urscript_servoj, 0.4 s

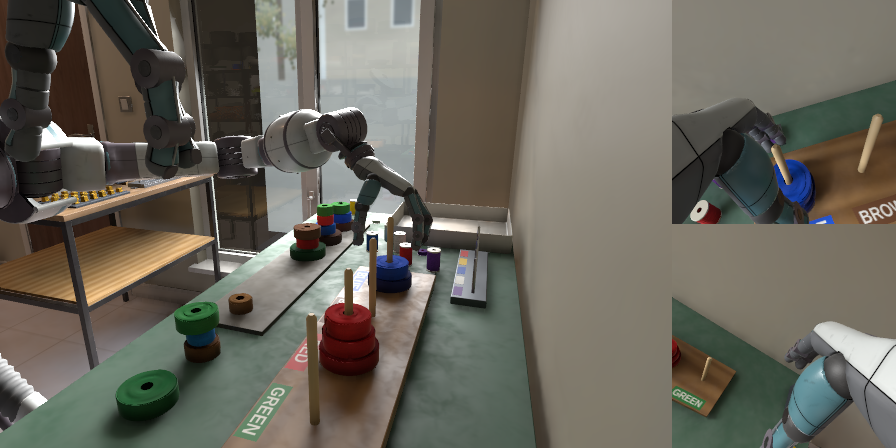R joints 136 46 -61 97 73 -101 45, 785 -230 1214, 0 0 -100, 100 0 0, 119, tips 21 -14 152, 30 130 154, 6 130 155. L joints 117 60 -69 92 77 -63 43, 874 331 967, 2 -32 -95, -100 -7 0, 93, tips 22 -1 153, 30 -115 155, 6 -114 155. Torso joints 291. Base. Camera 1054 -468 1246, -32 90 -29, 94 33 -1
servoj([2.3705, 0.7990, -1.0660, 1.6870, 1.2664, -1.7569, 0.7783]) # right
rq_move(0) # right
set_thumb([0.021, -0.014, 0.152]) # right
set_index([0.030, 0.130, 0.154]) # right
set_middle([0.006, 0.130, 0.155]) # right
servoj([2.0412, 1.0411, -1.2074, 1.6104, 1.3461, -1.1081, 0.7482]) # left
rq_move(55) # left
set_thumb([0.022, -0.001, 0.153]) # left
set_index([0.030, -0.115, 0.155]) # left
set_middle([0.006, -0.114, 0.155]) # left
set_torso([0.291])
set_base([0.000, 0.000, 0.0000])

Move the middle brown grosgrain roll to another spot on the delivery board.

servoj([2.3702, 0.7983, -1.0665, 1.6881, 1.2659, -1.7573, 0.7796]) # right
servoj([2.1353, 1.1014, -1.1798, 1.6916, 1.3572, -1.2640, 0.7671]) # left
rq_move(47) # left
set_thumb([0.022, 0.001, 0.153]) # left
set_index([0.030, -0.117, 0.155]) # left
set_middle([0.006, -0.116, 0.155]) # left
set_base([0.000, 0.000, -0.0001])
